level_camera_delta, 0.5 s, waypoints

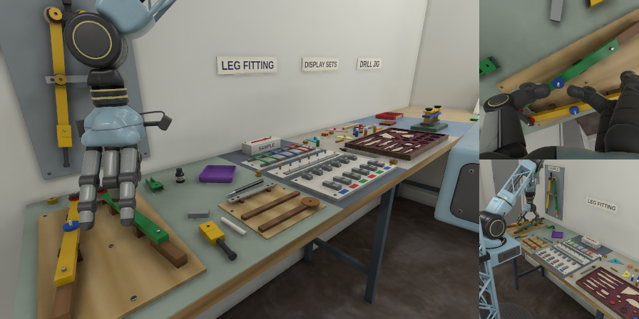R -235 219 456, 0 100 -1, 14 -1 -99, 28, tips 0 -27 158, 30 114 165, 0 24 160, -30 117 163. Camera 297, -1 33 95, 100 4 0

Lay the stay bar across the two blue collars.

R670491573501461501501t500500500i500510492m500500500r500507494
